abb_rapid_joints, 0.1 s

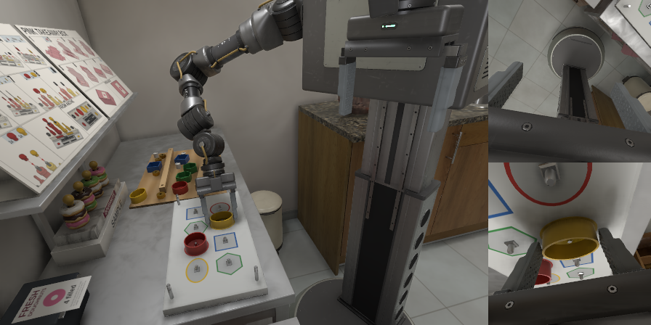R joints 57 56 -103 114 -30 -23 63, 393 -241 46, 20 41 -89, -90 43 0, 70. L joints 138 17 -115 144 -48 21 -146, 321 138 396, 0 0 -100, 0 -100 0, 110. Torso joints 898. Base. Camera 681 302 506, -52 -73 -44, -79 61 -8
T_ROB_R: MoveAbsJ [56.7,55.9,-102.5,114.5,-29.7,-23.2,63.3], vmax, fine, tool0;
T_ROB_R: g_MoveTo 70.2;
T_ROB_L: MoveAbsJ [138.1,16.9,-114.8,143.7,-48.2,20.8,-145.7], vmax, fine, tool0;
T_ROB_L: g_MoveTo 110.0;
Set_torso [898.3];
Set_base [0.0,0.0,0.0];

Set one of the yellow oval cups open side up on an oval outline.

T_ROB_R: MoveAbsJ [57.0,56.1,-102.5,114.9,-30.0,-23.4,63.6], vmax, fine, tool0;
T_ROB_R: g_MoveTo 80.2;
Set_base [-0.1,0.0,0.0];
